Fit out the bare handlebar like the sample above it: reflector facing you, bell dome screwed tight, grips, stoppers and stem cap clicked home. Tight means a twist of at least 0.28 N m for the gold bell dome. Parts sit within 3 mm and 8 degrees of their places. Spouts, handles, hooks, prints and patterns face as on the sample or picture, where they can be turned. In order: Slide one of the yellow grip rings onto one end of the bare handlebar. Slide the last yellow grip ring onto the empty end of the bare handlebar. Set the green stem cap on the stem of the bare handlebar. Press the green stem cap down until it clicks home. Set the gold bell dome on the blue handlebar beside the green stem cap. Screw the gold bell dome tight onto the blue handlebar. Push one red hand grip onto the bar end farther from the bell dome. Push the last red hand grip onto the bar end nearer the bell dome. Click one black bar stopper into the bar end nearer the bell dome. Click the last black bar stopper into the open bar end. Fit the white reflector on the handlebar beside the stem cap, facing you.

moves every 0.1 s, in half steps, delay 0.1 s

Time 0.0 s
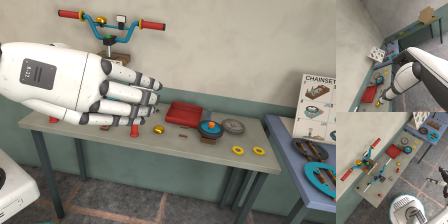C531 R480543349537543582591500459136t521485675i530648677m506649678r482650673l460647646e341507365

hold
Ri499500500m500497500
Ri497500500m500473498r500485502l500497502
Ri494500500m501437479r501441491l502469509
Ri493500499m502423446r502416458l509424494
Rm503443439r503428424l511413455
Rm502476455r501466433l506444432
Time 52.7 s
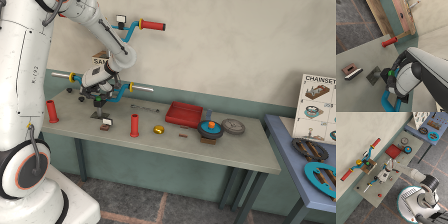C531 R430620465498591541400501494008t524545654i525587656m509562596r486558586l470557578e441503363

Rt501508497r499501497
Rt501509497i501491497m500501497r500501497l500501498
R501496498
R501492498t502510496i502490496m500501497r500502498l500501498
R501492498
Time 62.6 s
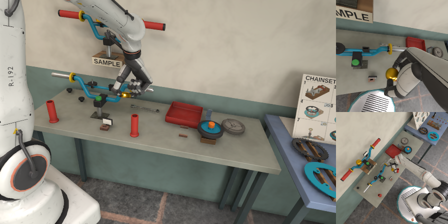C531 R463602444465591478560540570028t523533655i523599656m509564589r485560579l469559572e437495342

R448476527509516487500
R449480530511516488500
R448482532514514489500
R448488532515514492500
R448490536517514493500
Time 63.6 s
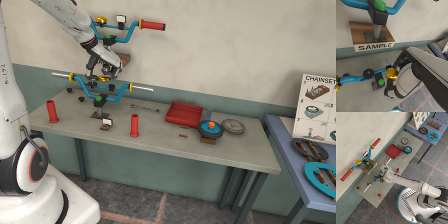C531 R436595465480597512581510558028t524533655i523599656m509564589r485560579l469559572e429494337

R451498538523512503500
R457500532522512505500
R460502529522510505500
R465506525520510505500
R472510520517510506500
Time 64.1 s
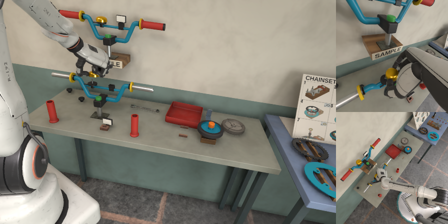C531 R423595476480592533586501550028t524533655i523599656m509564589r485560579l469559572e427495341

R484518510512510506500
R495524502508508506500
R500516500
R501504498
hold
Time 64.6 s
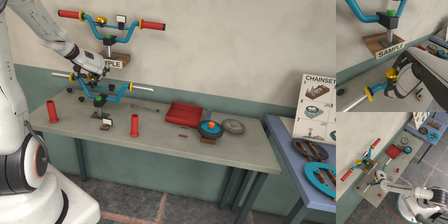C531 R420600479478588542590501544028t524533655i523599656m509564589r485560579l469559572e425496345

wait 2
Rt503514496i502487495
R504498497501500498500
R505498498
R504498497
hold
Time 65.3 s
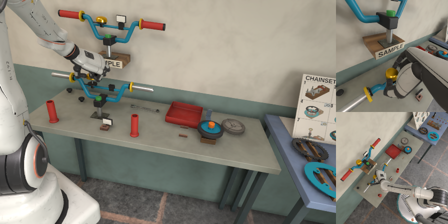C531 R420600479479588542590500545028t526532655i524599656m509564589r485560579l469559572e425496344

hold
R499502497
R498508495
R500510496
R501508498
R501510498
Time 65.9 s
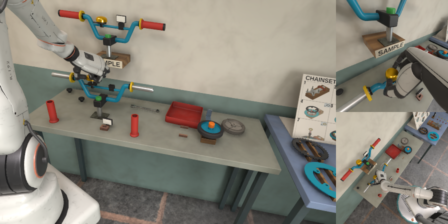C531 R420601479479588542590500545028t526532655i524599656m509564589r485560579l469559572e425496345

R501514498
R502516496
R502514496
R501506498
hold
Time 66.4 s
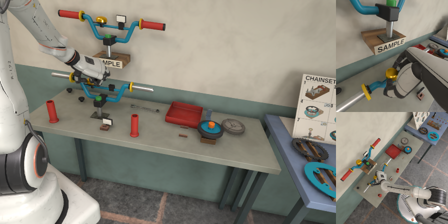C531 R420605478479588542590500545028t526532655i524599656m509564589r485560579l469559572e425496347

hold
R499500497500514500500
R499500497500528500500
R499502497500534500500
R499502497500534500500
R498502499500534500500
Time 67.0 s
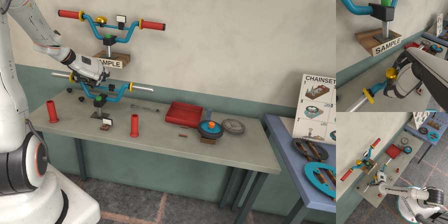C531 R420605478488588545597500526028t526532655i524599656m509564589r485560579l469559572e421498352

R499500497499532502500
R499500497499520502500
R501498498500508500500t500511497i501490497
R501498498t500504499i500497499
Rt500499500i500501500
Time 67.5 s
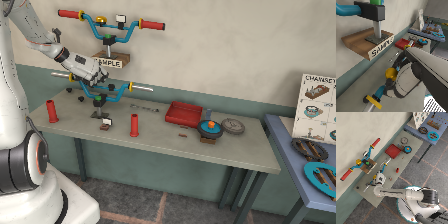C531 R420605478496588547600500508028t525532655i524599656m509564589r485560579l469559572e419500356

Ri500501500
Rt500498500i500501501
Rt499498502i499502503
Rt499496505i498503507
Rt498497505i498503507
Rt499499502i500501502m500499504r500499502l500499502
Rt497501501i500500499m500499508r501496505l500499505
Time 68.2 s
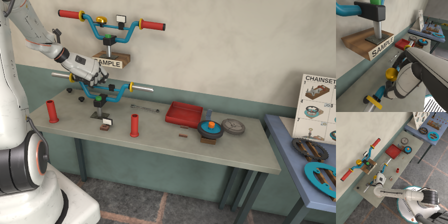C531 R420605478496588547600500508037t524527660i522605663m509564589r485560579l469559572e419500356

Rt498502501m500499508r500498509l501498505
Rt499501501m500500509r500499505l502498508
Rm500499508r500500503l501498506
Rm500499507r500500503l500500504
Rl500500503
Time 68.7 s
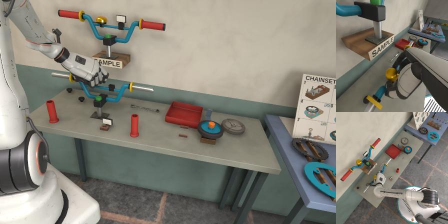C531 R420605478496588547600500508033t522529661i522604662m509562603r486557588l469556582e419500356

R501494498m500500502r500500503
R499480497500502500500r500500503
R500464496500506500500r500500503l501499501
R500458496501516498500r500500503
R498462495504524497500
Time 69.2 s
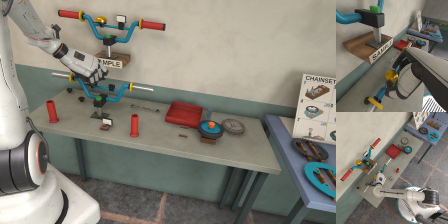C531 R420600478498588547600500504033t522529661i522604662m509562605r486557593l470556584e419500355

R496462496504528497500
R498462495502530496500
R498470495502526496500
R497478496501520498500
R501486498503510499500
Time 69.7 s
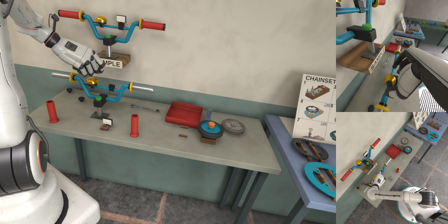C531 R420590477513587548598498478033t522528661i522604662m509562605r486557594l470555585e415502359

hold
R502500496500500500500
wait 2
Rt501496504i499505506
R501498498t503484512i498519514
Rt500471515i499534515
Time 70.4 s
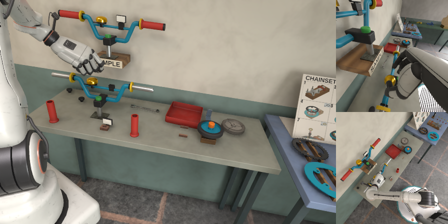C531 R420590477513587548597498477035t522528662i522605663m509562605r486557594l470555585e415502360

Rt497466511i501535508
Rt497472503i502520501
Rt501486499i501510498
Rt501494498
hold
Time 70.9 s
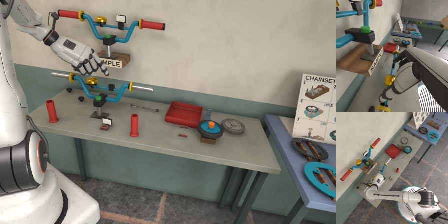C531 R420590477513587548597498477096t521487676i522646677m509562605r486557594l470555585e415502360

Rt499505501i500492502
R501502498500502500500t499511501i500485502
R499504497500504500500t500516501i500483501
R499508497500506500500t500513500i500488500
R500508496500506500500t500512500i500489500
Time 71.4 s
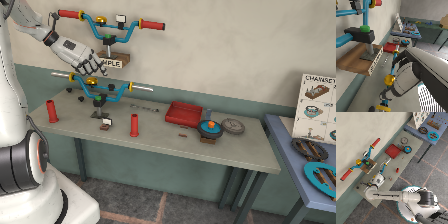C531 R420591477514587548597498476080t521496677i522634678m509562605r486557594l470555585e415503360

R501512498500504500500t500513500i500487500
R501514498500504500500t500515500i500488500
R501516498500504500500t500512500i500488500
R501516498500504500500t500511500i500488500
R501510498t500509500i500495500
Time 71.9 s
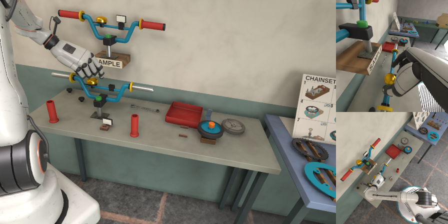C531 R420594477517587547596497471051t521517676i522616678m509562605r486557594l470555585e413504363

R501504498t500502500i500495500
Rt500502500
Ri500498500
R501498498500502500500t500501500
R510504503497506492500t500504500i500496500
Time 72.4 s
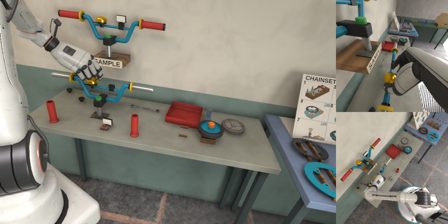C531 R420596477517587547595497470039t521524676i522607678m509562605r486557594l470555585e413505365

R523510507494512481500t501512498i501488498m500500497r500500497l500501497
R532508512494514477500t500502500i499500500m500500501r500499500l501500500
R534500513494516477500m500500501r500500501
R542498501493514478500i499507501r500500502l500500502
R542500488494512481500t497503500
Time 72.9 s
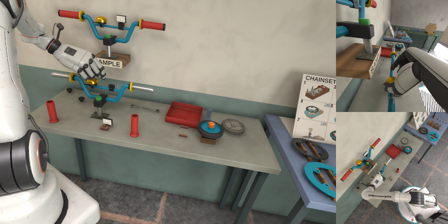C531 R426596479534585540590482461038t523524677i521604678m509562605r486557593l470555584e409511374

R537502472
R527502460498502495500t493506500
R510500449t491505500
R492496445t487503499
R471486452498500499500t488497499
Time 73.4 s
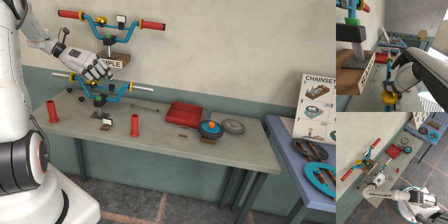C531 R435596473543583536586474456032t528531677i521606678m509562606r486557594l469556585e411510373

R460480464t492494500
R452486485t497495500
R453496508t502497500
R465508529498502499500t505499500
R483516543
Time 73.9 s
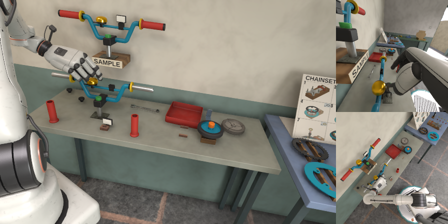C531 R423594467544582536586473456037t517526676i521606678m509562606r486557594l469556585e406511372

R499514547t504500501
R516510544
R534510535t503498501
R545510523500502500500
R549508505
